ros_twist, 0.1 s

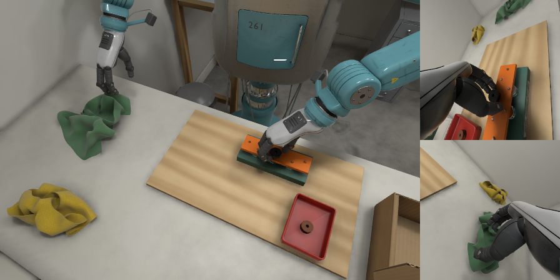R 419 -373 129, -1 -2 -100, 98 -20 -1, 60, tips 15 9 125, 21 84 125, 4 84 126. L 516 79 80, 0 1 -100, -55 83 0, 32, tips 15 -23 125, 24 -70 125, 7 -70 125. Base. Camera 852 28 592, -53 -19 -83, -27 96 -5

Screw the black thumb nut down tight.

right_twist: {linear: {x: 0.000, y: 0.000, z: 0.000}, angular: {x: 0.00, y: 0.00, z: 0.00}}
right_gripper: {position: 0.061}
right_thumb: {thumb_x: 0.000, thumb_y: 0.000, thumb_z: 0.000}
right_index: {index_x: 0.000, index_y: 0.000, index_z: 0.000}
right_middle: {middle_x: 0.000, middle_y: 0.000, middle_z: 0.000}
left_twist: {linear: {x: -0.002, y: -0.004, z: 0.002}, angular: {x: -0.04, y: 0.00, z: 1.08}}
left_gripper: {position: 0.032}
left_thumb: {thumb_x: 0.000, thumb_y: 0.000, thumb_z: 0.000}
left_index: {index_x: 0.000, index_y: 0.000, index_z: 0.000}
left_middle: {middle_x: 0.000, middle_y: 0.000, middle_z: 0.000}
cmd_vel: {linear: {x: 0.000, y: 0.000}, angular: {z: 0.00}}
